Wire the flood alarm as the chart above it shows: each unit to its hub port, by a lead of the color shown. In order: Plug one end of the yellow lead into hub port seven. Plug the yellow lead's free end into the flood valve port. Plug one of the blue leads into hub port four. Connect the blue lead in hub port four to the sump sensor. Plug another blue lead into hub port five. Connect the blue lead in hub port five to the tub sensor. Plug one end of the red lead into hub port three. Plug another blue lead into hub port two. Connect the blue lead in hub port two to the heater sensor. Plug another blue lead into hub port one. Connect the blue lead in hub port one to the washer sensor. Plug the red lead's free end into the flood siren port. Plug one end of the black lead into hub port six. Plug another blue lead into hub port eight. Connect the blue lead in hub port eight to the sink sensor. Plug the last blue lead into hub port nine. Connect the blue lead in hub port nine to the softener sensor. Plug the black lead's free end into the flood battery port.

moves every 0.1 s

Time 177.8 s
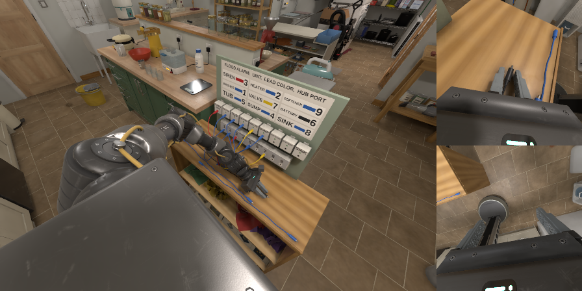C547 R626578216500600500567500425110e612489157 L556683341567564461450500413021e463595366 E548547

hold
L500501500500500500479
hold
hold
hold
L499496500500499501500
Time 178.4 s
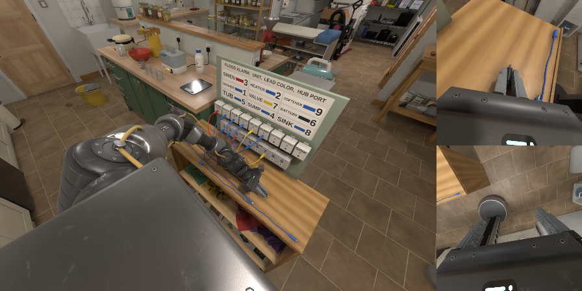C547 R626578216500600500567500425110e612489157 L556683341567564461450500413011e462596366 E548547

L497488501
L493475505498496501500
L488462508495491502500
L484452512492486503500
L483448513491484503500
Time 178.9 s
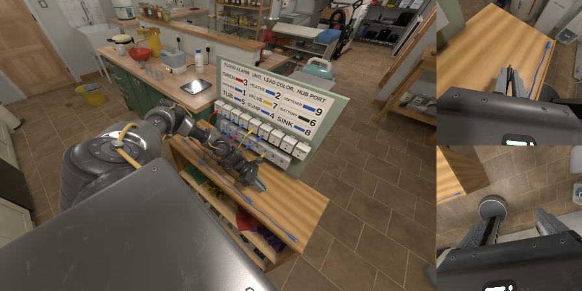C547 R626578216500600500567500425110e612489157 L552670344569564466460493408012e453588370 E548547

L484446515490483503500
L486445517490482503500e467468505
L487446518489482502500
L488445518489483501500
L485450520489483501500
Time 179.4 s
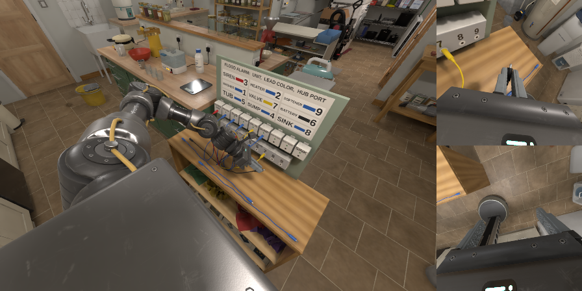C547 R626578216500600500567500425110e612489157 L544643352575562477490476404011e435573371 E548547

L482455526490483500500
L476465533489482500500
L472477539489482499500
L469491543489482498500
L469506543490483498500
